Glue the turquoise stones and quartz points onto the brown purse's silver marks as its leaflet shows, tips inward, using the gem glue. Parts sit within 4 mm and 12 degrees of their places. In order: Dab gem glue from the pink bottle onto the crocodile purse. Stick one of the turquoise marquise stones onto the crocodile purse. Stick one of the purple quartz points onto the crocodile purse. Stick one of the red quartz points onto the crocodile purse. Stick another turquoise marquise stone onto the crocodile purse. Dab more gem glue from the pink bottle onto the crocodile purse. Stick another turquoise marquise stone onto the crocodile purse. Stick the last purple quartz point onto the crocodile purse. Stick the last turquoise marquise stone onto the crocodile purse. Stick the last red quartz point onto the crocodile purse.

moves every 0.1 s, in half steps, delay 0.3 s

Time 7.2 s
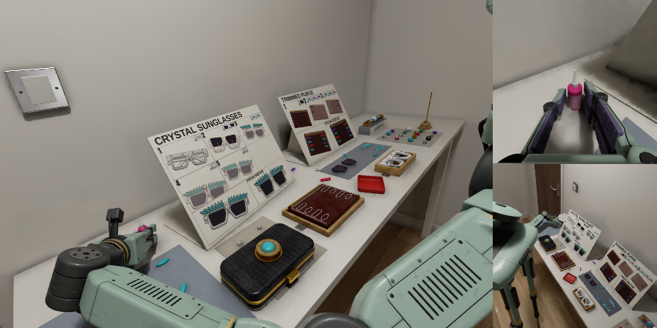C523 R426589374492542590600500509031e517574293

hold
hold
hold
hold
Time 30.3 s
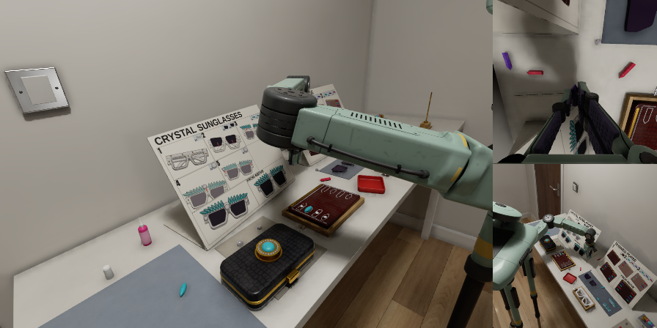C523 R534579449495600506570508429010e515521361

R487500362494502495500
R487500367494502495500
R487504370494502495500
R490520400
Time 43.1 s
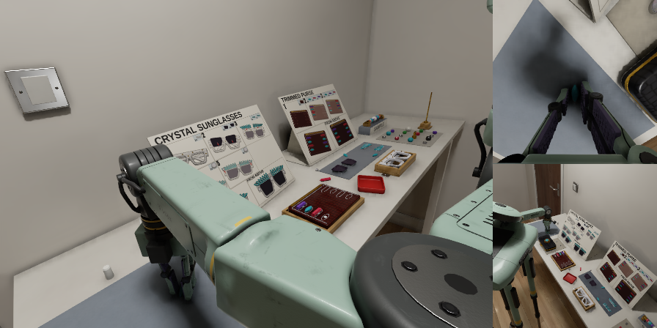C523 R459592338500600500600500494020e523535274

hold
hold
hold
hold
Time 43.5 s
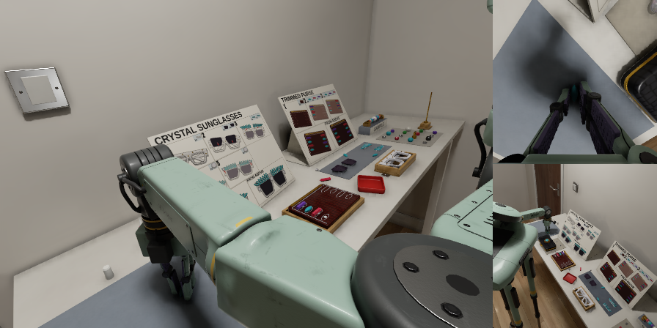C523 R459592338500600500600500494014e523535274

R500506500500500500497
R500506500500500500497
hold
hold
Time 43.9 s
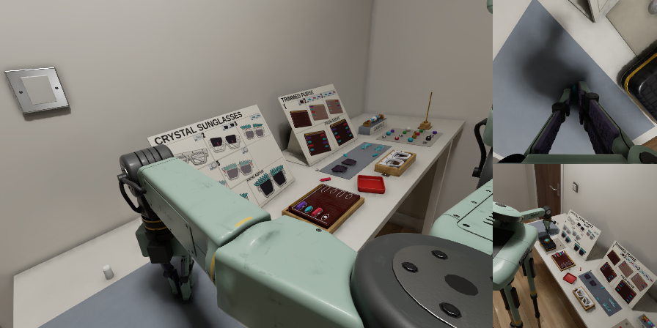C523 R459593338500600500600500494011e523535274

R500472500
R504440502500502500500
R520416513500506500500
R541418522500512500500
R569440535500518500500
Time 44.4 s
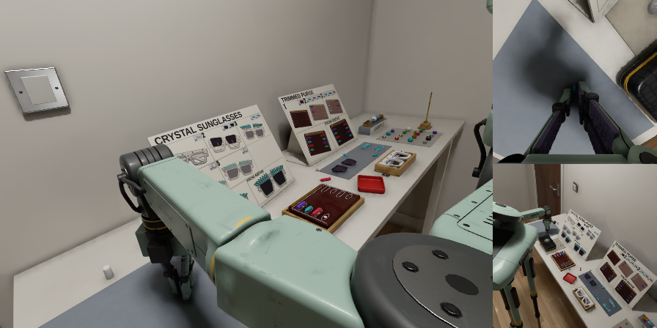C523 R459591338500600500600500494011e523534274

R595466546500524500500
R611488554499530498500
R617498559499532498500
R623502563500532497500
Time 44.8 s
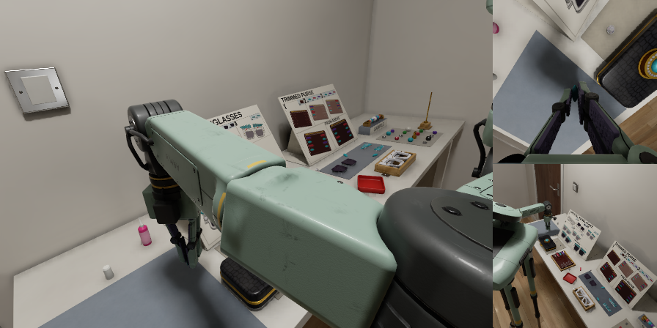C523 R468575343499600500599501486011e525526274

R623500560502532499500e493504508
R625500563500534497500
R621500561500532497500
R624502565500534497500
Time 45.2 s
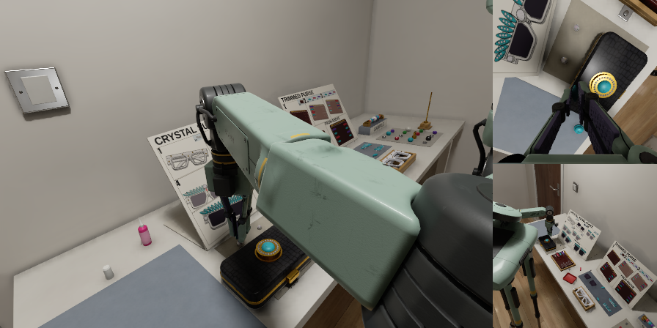C523 R492573355499600499593501464011e526524272

R621504561500532497500
R616510558500530497500
R604522552500528497500
R570542537502520499500
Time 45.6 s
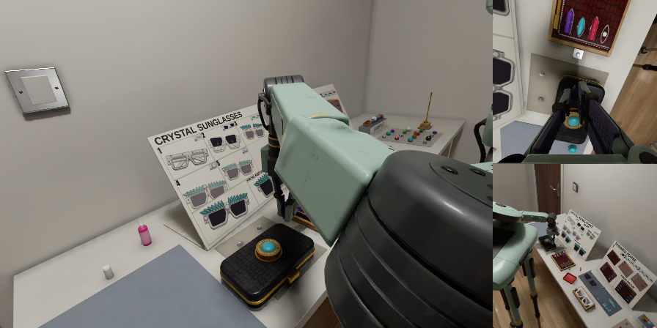C523 R518573368499600500582501443011e522522279

R540558523502510499500
R517554510500504497500
R507540502
R501522502
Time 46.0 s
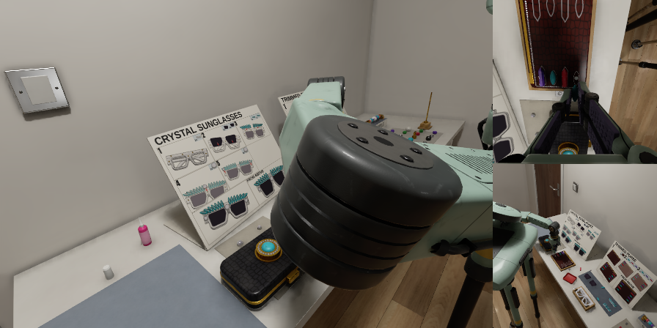C523 R539578378499600499569500428011e516521292

hold
hold
R500504500500500500504
hold
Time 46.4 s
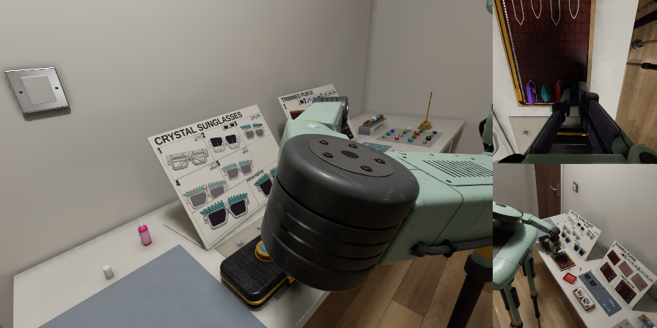C523 R541587379500600499568500427010e514524294

hold
R500504500500500500500
R500498500
R500486500
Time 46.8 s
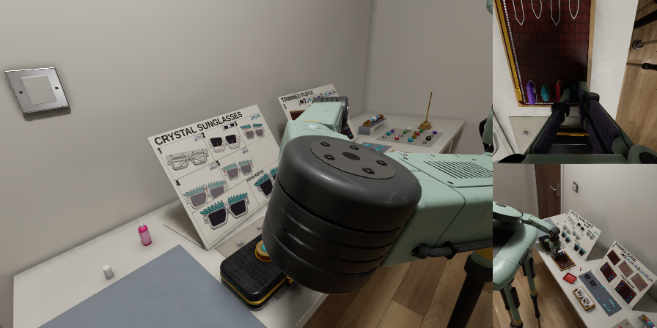C523 R541586379500600500568500427014e514524294

R498464501
R497442500
R485428496506496501500
R464424492511488502500
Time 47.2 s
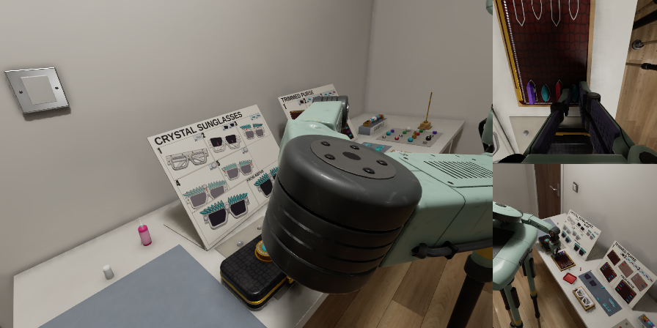C523 R541585380500600500568500427015e514524293

R438438487520480500536
R410464483528472501500
R385486477534466502500
R372498473540462503500
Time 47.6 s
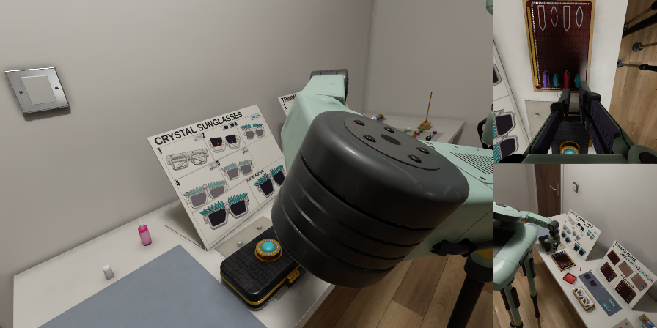C523 R538571379499600504571504429015e517519289

R367504473541460502500
R366506471541460502500
R367506473541460502500
R367506473543462498500
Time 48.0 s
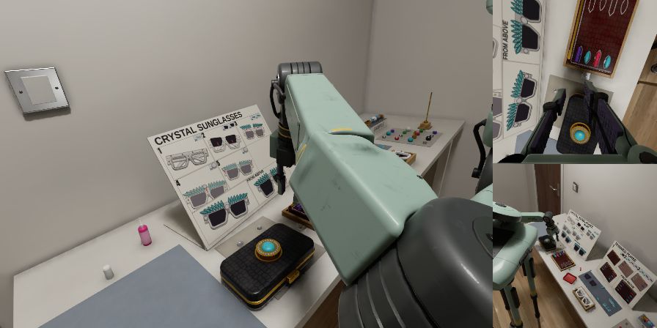C523 R516566374495596527585518450036e526531271

R368504471545466494500
R366504471547466490500
R367506473546468488500
R367506473548470487500
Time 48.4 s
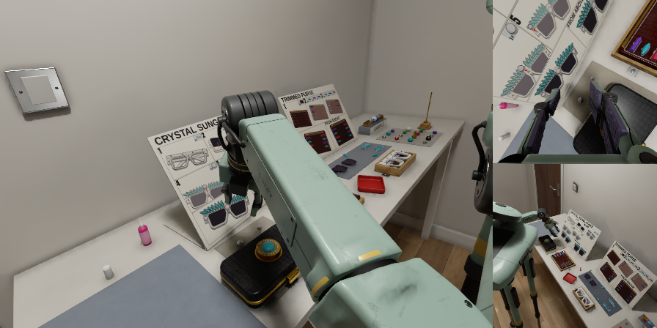C523 R488567369485584552595527483051e534548261

R371508475548472487500
R374514475548474487500
R395530484543478490500
R415552494541482494500
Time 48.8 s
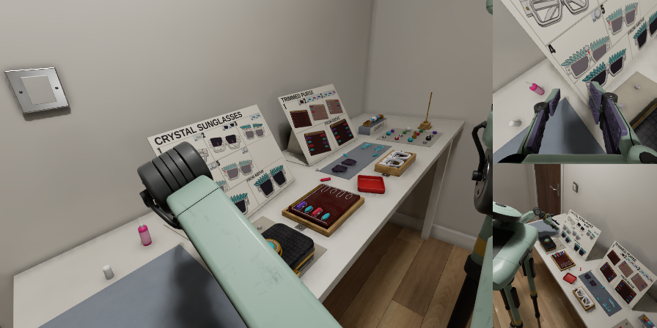C523 R460568363478564573597518513051e535564262

R442566503534488499500
R466568508525492504500
R486548508515496504500
R496522505
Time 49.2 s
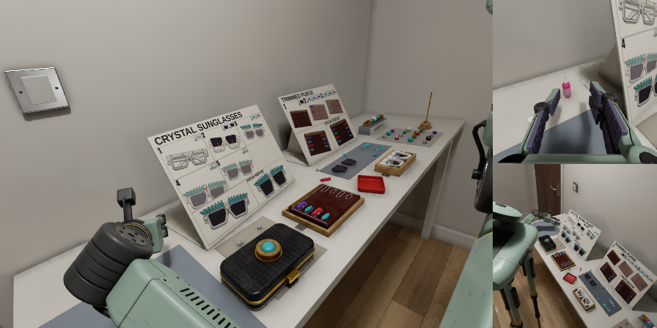C523 R437574359470541586595503531051e533578271

hold
hold
hold
R492512519500500500490
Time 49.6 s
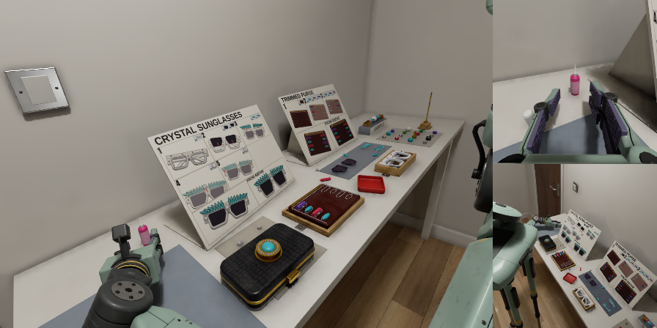C523 R432584360467529590594500534051e535589276

R484524539
R481526552
R481518552
R484510545
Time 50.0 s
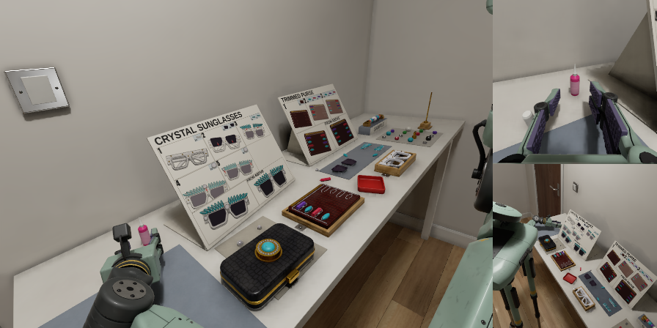C523 R432585361467529590594500535050e535589277

R486508538
R491504522
hold
hold
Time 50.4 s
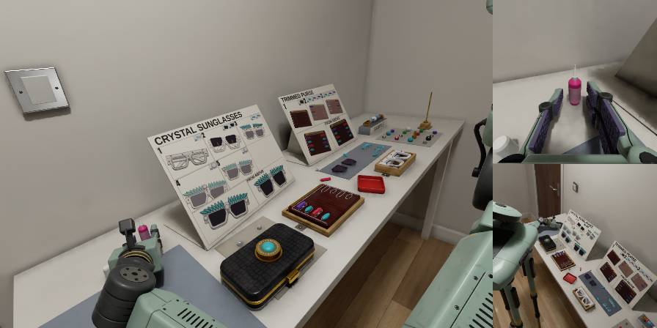C523 R428589372467529590594500534041e530589283

R500500500500498500490
R500500500
hold
hold
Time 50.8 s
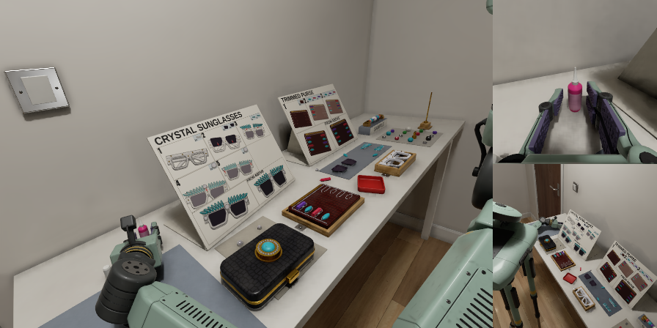C523 R427590375467529590594500534041e529589285

R500500500500500500482
hold
hold
hold
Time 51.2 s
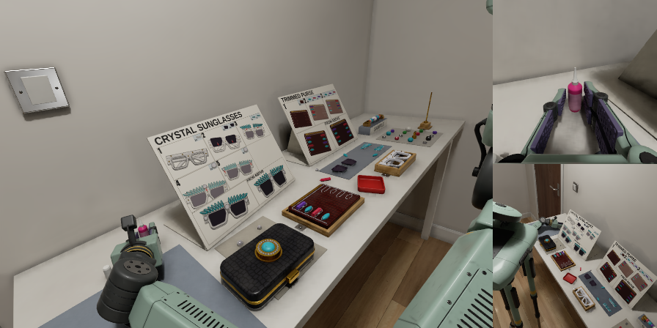C523 R427590375466529590594500535031e529589285

hold
hold
hold
hold
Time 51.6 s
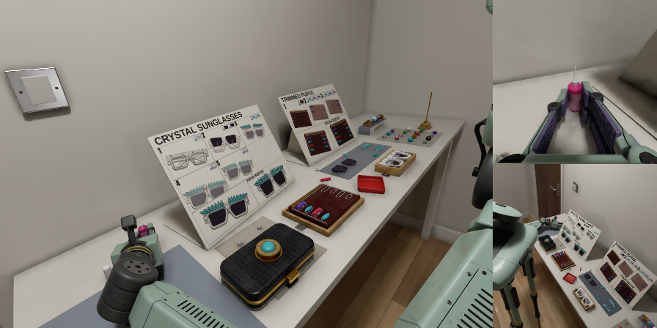C523 R427590375466529590594500535021e529589285

R502468499
R508438497499502498500
R532428486498504487500
R562440476500508473500
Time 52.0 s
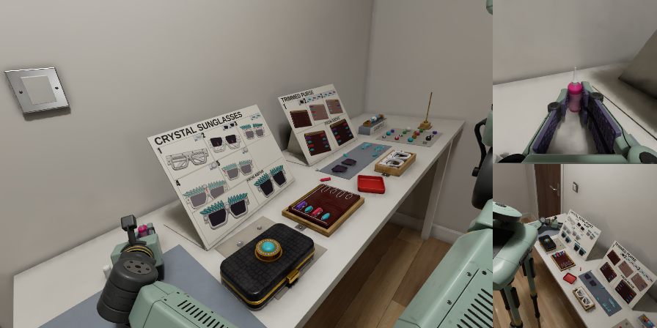C523 R427590375466529590594500535021e529589285

R592464463502512459500
R613484457501516452500e537496452
R624494452500516447500
R627494452501518444500
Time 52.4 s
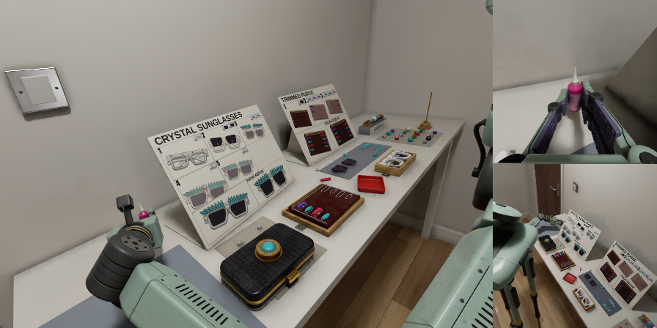C523 R434577372471533590594491533021e529582278

R627494452501518444500
R628494451499518443500
R628494457497518442500
R626492468493518440500
